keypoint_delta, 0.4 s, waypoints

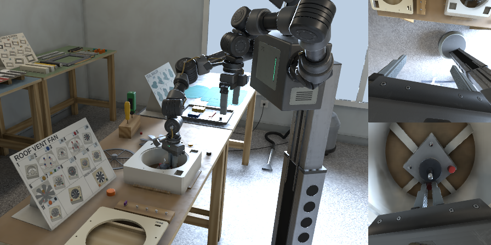R -25 842 1544, 0 100 0, -66 0 75, 13. L 169 422 1206, 0 100 0, 44 0 90, 110. Base. Camera 878, 1 38 93, 100 -3 0

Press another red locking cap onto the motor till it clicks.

R501498500507500492492500508 L501500500500499501500499501 B500500500
